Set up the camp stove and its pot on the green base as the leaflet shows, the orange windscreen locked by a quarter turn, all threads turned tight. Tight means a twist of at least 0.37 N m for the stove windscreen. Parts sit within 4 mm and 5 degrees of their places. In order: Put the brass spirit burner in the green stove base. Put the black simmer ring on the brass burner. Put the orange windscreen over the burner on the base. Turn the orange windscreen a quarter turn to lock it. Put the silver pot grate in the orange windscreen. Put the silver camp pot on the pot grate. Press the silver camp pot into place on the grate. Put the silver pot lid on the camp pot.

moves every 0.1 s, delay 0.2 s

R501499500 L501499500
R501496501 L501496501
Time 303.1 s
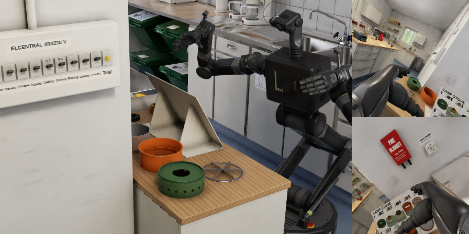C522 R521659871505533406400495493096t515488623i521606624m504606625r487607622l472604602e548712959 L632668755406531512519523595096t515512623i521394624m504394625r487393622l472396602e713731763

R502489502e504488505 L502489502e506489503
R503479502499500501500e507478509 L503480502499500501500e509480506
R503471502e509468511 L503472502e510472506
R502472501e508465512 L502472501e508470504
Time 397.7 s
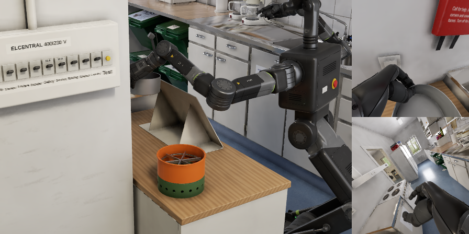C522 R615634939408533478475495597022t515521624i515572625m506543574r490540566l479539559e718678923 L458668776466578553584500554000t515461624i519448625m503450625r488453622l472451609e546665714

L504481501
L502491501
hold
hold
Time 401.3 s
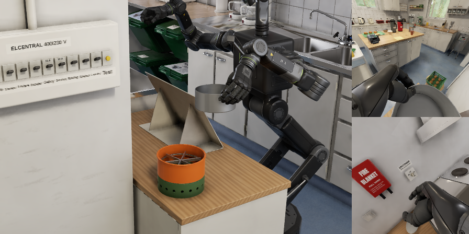C522 R471634896478533408403495522022t515521624i515572625m506543574r490540566l479539559e533678981 L546659684438578494489500599000t515461624i521448625m505450625r488452622l472451609e638663732

Li497511495
hold
Lt501471486i499514494
Li499516493
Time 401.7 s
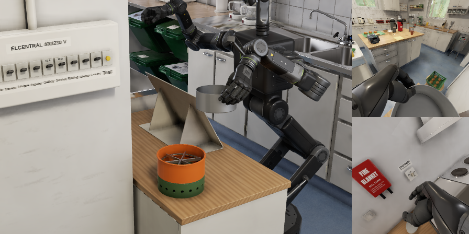C522 R471634896478533408403495522022t515521624i515572625m506543574r490540566l479539559e533678981 L546659684438578494489500599000t515461624i520448625m505449625r488452622l472451609e638663732

hold
hold
L494507498t502471486i502519491
L487516495500499500500
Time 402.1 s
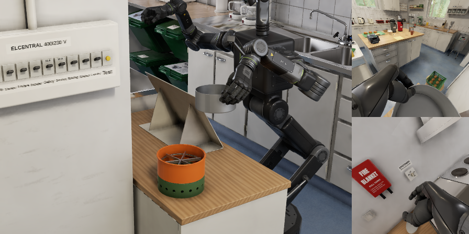C522 R471634896478533408403495522022t515521624i515572625m506543574r490540566l479539559e533678981 L546659684438578494489500599000t514461624i517448625m505450625r488453622l472451609e638663732

L478527491i501517492
L472534488500498500500i499512495
L468538486500498500500
L467540486500497500500
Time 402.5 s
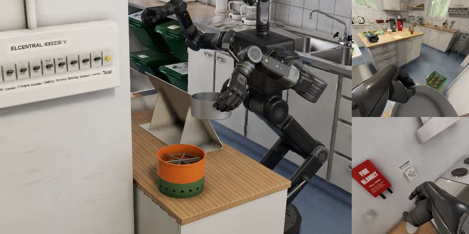C522 R471634896478533408403495522022t515521624i515572625m506543574r490540566l479539559e533678981 L538668680438578493488500599000t515462624i521449625m505450625r488452622l472451609e633666732

L467541486
L468541487500497501500
L471537488
L476532490500498500500e475508504
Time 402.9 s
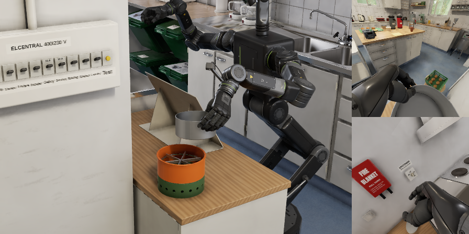C522 R471634896478533408403495522022t515521624i515572625m506543574r490540566l479539559e533678981 L525685674438578491485500599000t515461624i522448626m505450625r488452622l472451609e621671732

L485524493
L493514497
L499507500500499501500
L501502501
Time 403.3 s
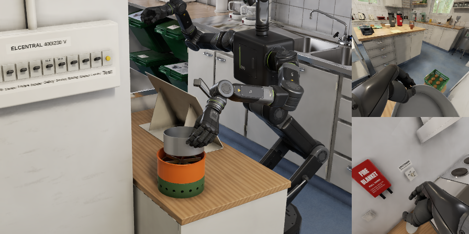C522 R471634896478533408403495522022t515521624i515572625m506543574r490540566l479539559e533678981 L518696671439578490483500599000t515461624i522448626m505450625r488452622l472451609e614674734

hold
L501499500
hold
hold
hold
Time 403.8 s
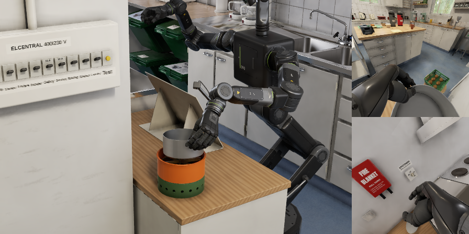C522 R471634896478533408403495522022t515521624i515572625m506543574r490540566l479539559e533678981 L518698671438578489483500598000t515461624i522448626m505450625r488452622l472451609e614675734

L501497500501500500500t503471486
L500494500502500500500
L499493499503500501500
L499496499505500501500
L499501498506500501500
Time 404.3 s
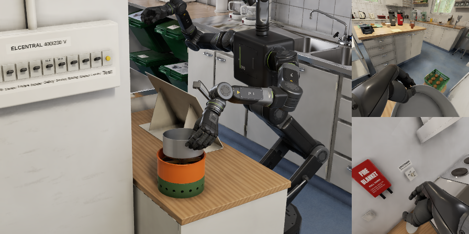C522 R471634896478533408403495522022t515521624i515572625m506543574r490540566l479539559e533678981 L517696671438578491483498598000t515461624i522448626m505450625r488452622l472451609e613674734

L498503498506500501500
L498504497505500501500
L499504497505500500500
L500504499
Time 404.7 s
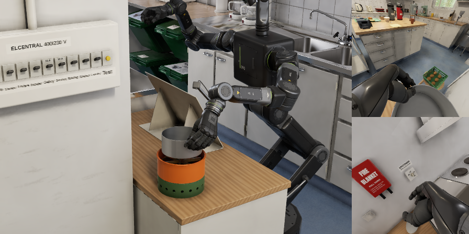C522 R471634896478533408403495522022t515521624i515572625m506543574r490540566l479539559e533678981 L516698670437578497483490598000t515461624i522448626m505450625r488452622l472451609e610674734

L500504501
L501504501
L502505500
L502505500
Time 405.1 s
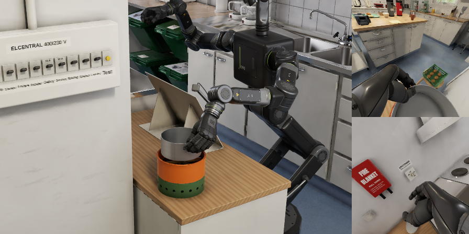C522 R471634896478533408403495522022t515521624i515572625m506543574r490540566l479539559e533678981 L516700670437578499483488598000t515461624i522448626m505450625r488452622l472451609e609674735

L501504500
L500504501
L501504501t504471486r501506497
L501505501
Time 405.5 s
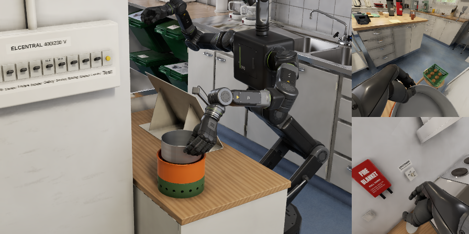C522 R471634896478533408403495522022t515521624i515572625m506543574r490540566l479539559e533678981 L516703669437578499483488598000t515461624i522448626m505450625r488452622l472451609e609675735

L501504500
L501505500
L501504501
L501504501
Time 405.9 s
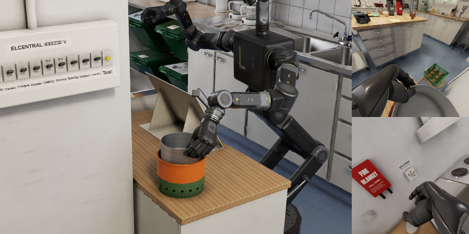C522 R471634896478533408403495522022t515521624i515572625m506543574r490540566l479539559e533678981 L516705669437578499483488598000t515462624i522448626m505450625r488452622l472451609e610677735

L501504501
L501505500
hold
L501502501
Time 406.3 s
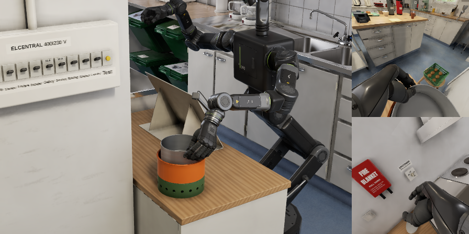C522 R471634896478533408403495522022t515521624i515572625m506543574r490540566l479539559e533678981 L516707669437578499483488598000t515461624i522448626m505450625r488453622l472451609e610677735

L500498501
hold
hold
Lt504471486i497514494
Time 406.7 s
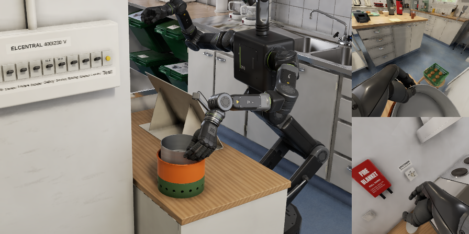C522 R471634896478533408403495522022t515521624i515572625m506543574r490540566l479539559e533678981 L516707669437578499483488598000t515461624i523448626m505450625r488453622l472451609e610677735

hold
hold
L501498500i499517492m500507497r501504498
L502496499
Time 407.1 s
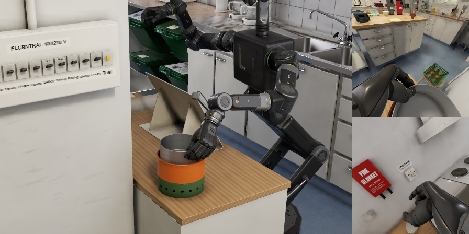C522 R471634896478533408403495522022t515521624i515572625m506543574r490540566l479539559e533678981 L516707669437578499483488598000t516461624i520448626m505450625r488453621l472451609e610677735

L503497499i498515493
L502499500i496511495
L501503501i497514494
L501504501i500517492
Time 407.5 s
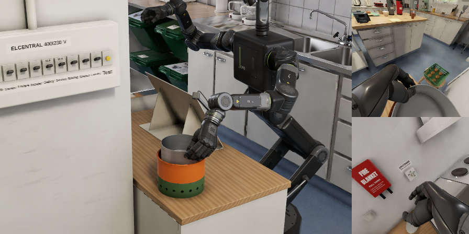C522 R471634896478533408403495522022t515521624i515572625m506543574r490540566l479539559e533678981 L517707669437578499483488598000t515461624i519448626m505450626r488453622l472451609e610677735

L501504501
L500498500
Li497514494
L500498500
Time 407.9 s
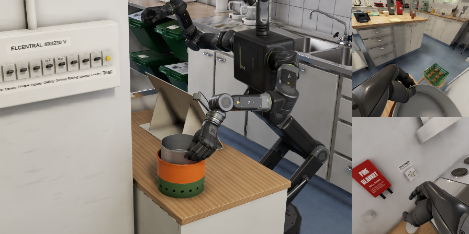C522 R471634897478533408403495522022t515521624i515572625m506543574r490540566l479539559e533678981 L517707669437578499483488598000t516462624i523448625m505450626r488453622l472451609e610678735

hold
Lt503471486i500518492
hold
L501498501
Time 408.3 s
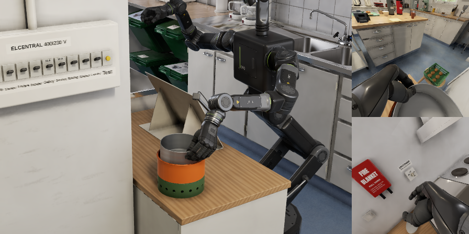C522 R471634896478533408403495522022t515521624i515572625m506543574r490540566l479539559e533678981 L517707669437578499483488598000t516461624i520448626m505450626r488454621l472451609e610678735

L501496502t502471486i498514494m500507496
L502495503
L502497502
L502501501i499516493
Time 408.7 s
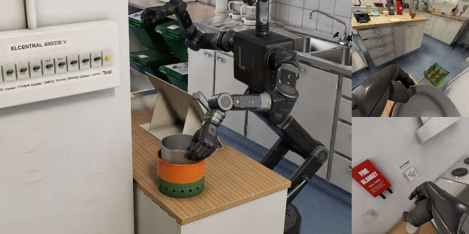C522 R471634896478533408403495522022t515521624i515572625m506543574r490540566l479539559e533678981 L517707670437578499483488598000t516461624i521448626m504450625r488453622l472451609e610677735

L501504500
L501504500t501471486i497514494
Li494509496
L501499500i495512495r500503498
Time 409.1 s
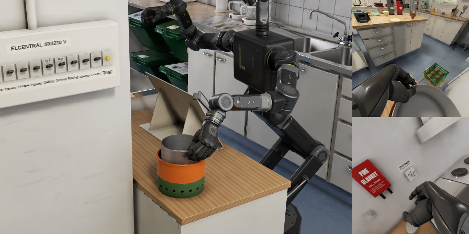C522 R471634896478533408403495522022t515521624i515572625m506543574r490540566l479539559e533678981 L517707669437578499483488598000t516461624i525448626m504450625r488453621l472451609e611678735

Li498518492
L500498501
Lt502473487i499520491
Li501521490
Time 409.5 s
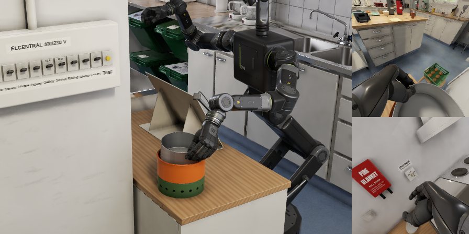C522 R471634896478533408403495522022t515521624i515572625m506543574r490540566l479539559e533678981 L517707670437578499483488598000t515460624i518446626m504449625r488454621l472451609e611678735

hold
hold
L501496501i500518491r501502499
L501494501499500500500
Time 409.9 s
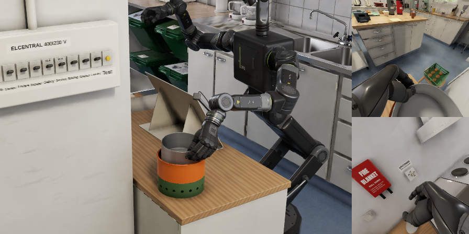C522 R471634896478533408403495522022t515521624i515572625m506543574r490540566l479539559e533678981 L517707670437578499483488598000t516461624i520447626m504450625r487453621l472451609e611678735

L501492501498500499500
L501491501498500499500
L501493501496500498500
L501497502494500497500
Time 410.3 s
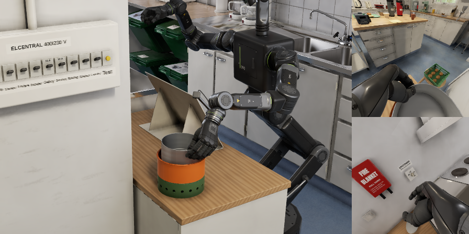C522 R471634896478533408403495522022t515521624i515572625m506543574r490540566l479539559e533678981 L517705670438579497483491598000t516460624i519447625m504449625r488453621l472451609e611677735

L501501502
L501504502498500499500
L501505500
L501505500
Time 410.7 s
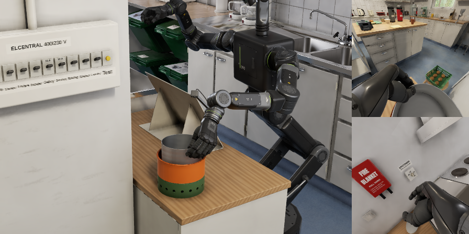C522 R471634896478533408403495522022t515521624i515572625m506543574r490540566l479539559e533678981 L517706670441580492482496598000t516460624i519447625m504449625r488453621l472451609e611678735

L501503500t500473486i500519491r500502499
hold
Lt500473487i499518492
Li498515494
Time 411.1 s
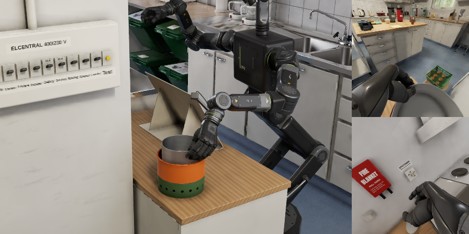C522 R471634897478533408403495522022t515521624i515572625m506543574r490540566l479539559e533678981 L517707670441580492482497598000t516461624i522447626m504450625r488453621l472451609e612678735

L501499500
Li496513495
L500499500
Li496514493
Li496516493
hold
Lt500482493i499511496m500505498r500501500
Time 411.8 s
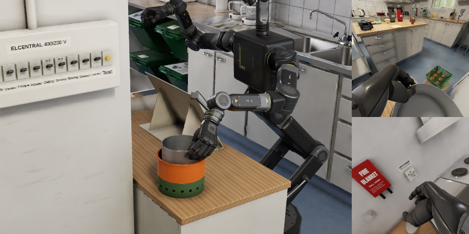C522 R471634896478533408403495522022t515521624i515572625m506543574r490540566l479539559e533678981 L517707670441580492482497598000t515460624i523447626m504449625r487453621l472451609e611678735

L501501501t500496498i503503499m500501499
Lt500501500i503500500m500499500r500499500l500499500
Lt500501500i501499500m500498500r500498500l500498500
L500499500t499501500i501498500m500498500r500497500l500497500
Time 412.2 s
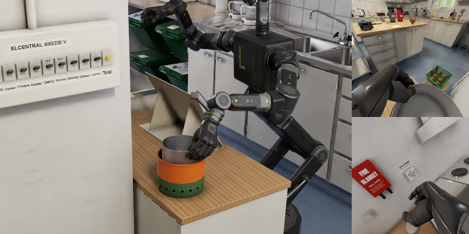C522 R471634896478533408403495522022t515521624i515572625m506543574r490540566l479539559e533678981 L517707670441580492482497598000t516462624i522446626m504449625r487452621l472450609e612678735

Lt500502500i501498500m500497500r500497500l500497500
Lt499507500i500492500m500491500r500490500l499492500
Lt500511500i499488500m500489500r500484501l500485500
Lt500507500i498492499m500490500r500488500
